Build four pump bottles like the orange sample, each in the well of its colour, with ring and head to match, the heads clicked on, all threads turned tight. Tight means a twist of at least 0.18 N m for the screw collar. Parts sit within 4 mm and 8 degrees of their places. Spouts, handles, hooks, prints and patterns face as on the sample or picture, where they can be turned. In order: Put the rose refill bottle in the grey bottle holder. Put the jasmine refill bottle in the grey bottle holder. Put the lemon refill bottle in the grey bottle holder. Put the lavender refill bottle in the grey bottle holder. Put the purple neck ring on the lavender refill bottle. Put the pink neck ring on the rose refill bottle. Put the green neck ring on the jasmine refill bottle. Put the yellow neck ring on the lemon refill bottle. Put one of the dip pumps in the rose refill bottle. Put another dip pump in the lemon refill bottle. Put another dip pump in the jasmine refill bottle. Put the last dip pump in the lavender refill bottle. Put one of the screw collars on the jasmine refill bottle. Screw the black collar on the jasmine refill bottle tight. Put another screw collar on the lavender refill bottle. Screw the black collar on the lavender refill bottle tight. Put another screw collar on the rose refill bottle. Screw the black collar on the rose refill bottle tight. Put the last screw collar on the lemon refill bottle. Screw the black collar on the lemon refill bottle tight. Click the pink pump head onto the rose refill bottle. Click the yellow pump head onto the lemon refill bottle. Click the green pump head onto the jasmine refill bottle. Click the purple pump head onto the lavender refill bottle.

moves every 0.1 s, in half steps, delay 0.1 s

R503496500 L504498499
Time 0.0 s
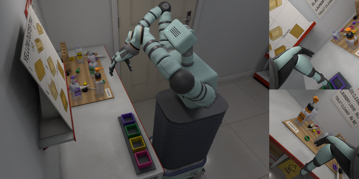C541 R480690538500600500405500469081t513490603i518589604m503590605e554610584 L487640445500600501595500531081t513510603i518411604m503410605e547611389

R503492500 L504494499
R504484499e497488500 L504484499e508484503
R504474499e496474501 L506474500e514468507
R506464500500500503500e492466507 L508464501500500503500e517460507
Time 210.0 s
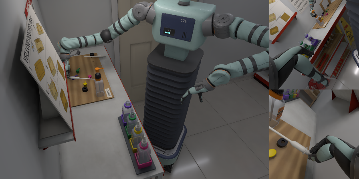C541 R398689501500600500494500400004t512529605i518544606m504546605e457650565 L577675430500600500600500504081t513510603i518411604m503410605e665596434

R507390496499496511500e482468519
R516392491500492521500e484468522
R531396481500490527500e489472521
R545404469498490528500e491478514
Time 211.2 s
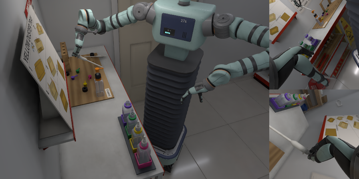C541 R427636477451587492512498401004t512529605i518544606m504546605e447635565 L577675430500600500600500504081t513510603i518411604m503410605e665597434

R584474435493490519500e496500429
R584478435492490521500e501504422
R584482435492492521500e507508414
R585484433492492521500e516510409
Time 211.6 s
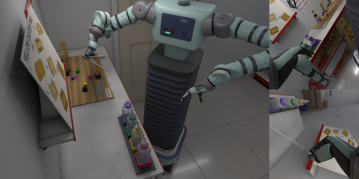C541 R444630461438577485519496402004t512529605i518544606m504546605e446635549 L577675430500600500600500504081t513510603i518411604m503410605e665597434

R587486435492490521500e524510410
R585490436492490521500e533514413
R584492435492490521500
R584494435492490521500
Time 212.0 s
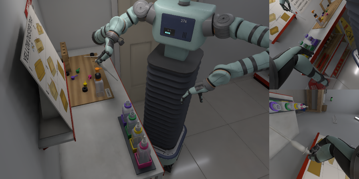C541 R463627446427564476526494404004t512529605i518544606m504546605e451637528 L577675429500600500600500504081t513510603i518411604m503410605e665596434

R585498436490490522500
R585500436489488523500
R582504436486488523500
R581508437484486524500
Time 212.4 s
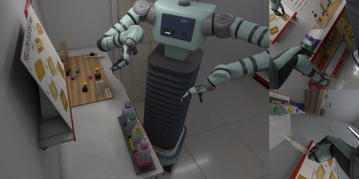C541 R482627430419549467534493406004t512529605i518544606m504546605e461638511 L577675429500600500600500504081t513510603i518411604m503410605e665596434

R575512443484486527500e528482457
R564514449482486529500
R548516461481484527500
R533518474483486526500
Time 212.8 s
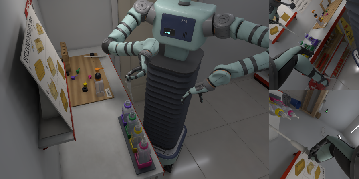C541 R499628416415526454545490411004t512529605i518544606m504546605e469635500 L578675429500600500600500504081t513510603i518411604m503410605e665596434

R515514487486488520500
R505510496489490512500
hold
hold
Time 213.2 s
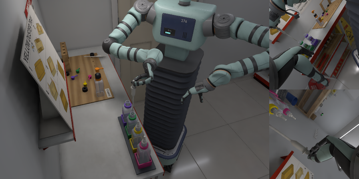C541 R504631411417507445554488417004t512529605i518544606m504546605e469634499 L578675429500600500600500504081t513510603i518411604m503410605e665596434

R498498504500500500500
hold
hold
R497506505505500496500
R495516507508500493500t503514496m500495498
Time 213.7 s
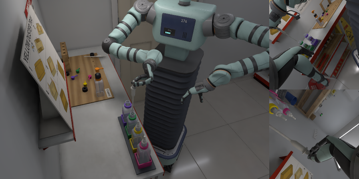C541 R504632411417506444555488417004t512529605i518544606m504546605e469634499 L578675429500600500600500504081t513510603i518411604m503410605e665596434

R495524507
R497532505e501510504
R500548503e504514505
R500562503e508522509
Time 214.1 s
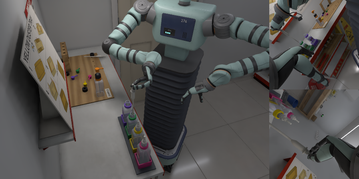C541 R503638412417510445554489417003t513529605i518544606m503546605e469636500 L577675429500600500600500504081t513510603i518411604m503410605e665596434

R501568504e509524511
R498570504e511524509
R498570504e514526509
R498568504e515524508
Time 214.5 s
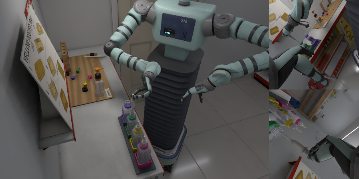C541 R503653411417510445554489417003t513529605i518544606m503546605e471642502 L578675429500600500600500504081t513510603i518411604m503410605e665596434

R500568503e515522505
R500560503
R500542503
R498526504
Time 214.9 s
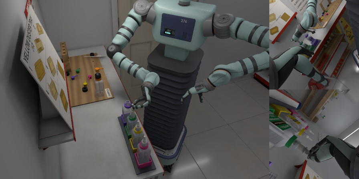C541 R503668412417510445554489417003t513529605i518544606m503546605e474647504 L578675429500600500600500504081t513510603i518411604m503410605e665597434

R498512504
hold
hold
hold
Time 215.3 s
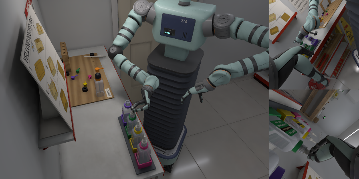C541 R503672412417510445554489417003t513529605i518544606m503546605e476648505 L578675429500600500600500504081t513510603i518411604m503410605e665596434

hold
hold
R497496503
R495496504
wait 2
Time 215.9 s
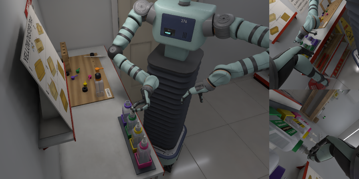C541 R503672412417510445554489417003t513529605i518544606m503546605e475648505 L578675429500600500600500504081t513510603i518411604m503410605e665597434

hold
Rt501507498i500495498m500498499
R500496503t499500500i500499500m500499500
Rt500499500i500501500m500501500
Rt500499500i499502500m500502500
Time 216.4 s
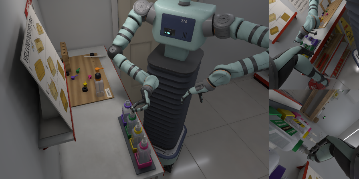C541 R503672412417510445554489417005t513528605i518545606m503546606e475648505 L578675429500600500600500504081t513510603i518411604m503410605e665597434

Rt500498500i500502500m500503500
Rt500498500i500503500m500503500
Rt500494499i500510499m500507499
Rt500497499i500508499
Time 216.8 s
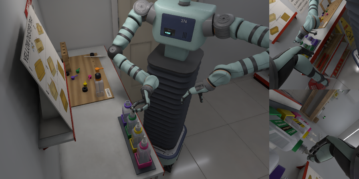C541 R503672412417510445554489417009t512526606i518547606m503548606e475648505 L578675429500600500600500504081t513510603i518411604m503410605e665597434

Rt500499499m500504500
Ri500502500
hold
Rt500501500
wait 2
R498480504502506499500t500495500i500505500m500506500
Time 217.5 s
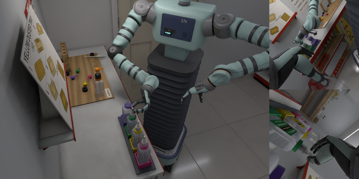C541 R503672412417510445554489417018t512524604i518554605m503554605e475648505 L578675429500600500600500504081t513510603i518411604m503410605e665597434

R497466503502512496500t500489500i500511500m500512500
R493466504505520493500t500484500i500516500m500516500
R490470506506528489500e526510490
R482472513506532489500
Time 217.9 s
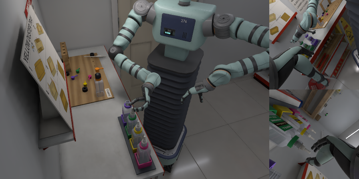C541 R502667412413514453546490412036t512516605i518564606m503564605e477649504 L577675429500600500600500504081t513510603i518411604m503410605e665596434

R475474517505532488500
R466476522504534486500
R457478527504534486500
R451480532504534486500
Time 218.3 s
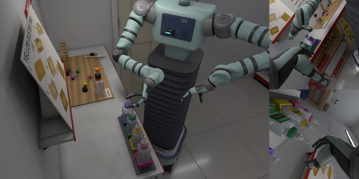C541 R496662416406525476522490403050t512508605i518571605m503570605e483653504 L578675429500600500600500504081t513510603i518411604m503410605e665596434

R447480536502534487500
R442482540501534489500e509516511
R439484546499534487500e506514513
R434486549498534486500e507516518
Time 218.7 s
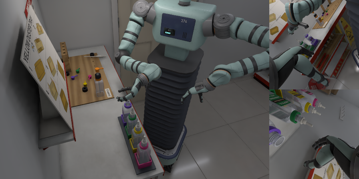C541 R485659424407536501496492400051t512508605i518571605m503571605e486657507 L578675429500600500600500504081t513510603i518411604m503410605e665597434

R433488554498534486500e506516519
R429490559498536486500e504518520
R428490563497536487500e503518521
R429492568495534488500e501516526
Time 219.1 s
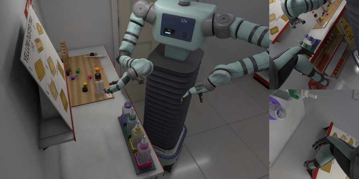C541 R470657437415547524469493405051t512508605i518571605m503571605e487661511 L578675429500600500600500504081t513510603i518411604m503410605e665597434

R427494572495534488500e500516527
R428496576494534487500e500516527
R431498579492534488500e498516528
R432500583492536491500e499514530
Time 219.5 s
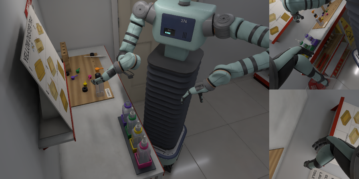C541 R455657453429556543445494417051t512508605i518571605m503571605e487665518 L577675429500600500600500504081t513510603i518411604m503410605e665597434

R435502586492536491500e499514530
R440502590491534489500e501514531
R444504594489534491500e501514531
R447504597489534491500e502514533
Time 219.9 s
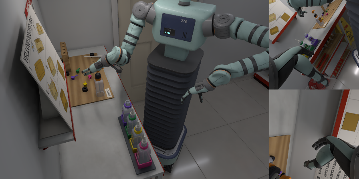C541 R441658472448565555425495434051t512508605i518571605m503571605e487669525 L577675429500600500600500504081t513510603i518411604m503410605e665597434

R451506599488534492500e504512531
R458508601489534494500e505512533
R462510602489534494500e505512533
R466510604488534495500e506512534
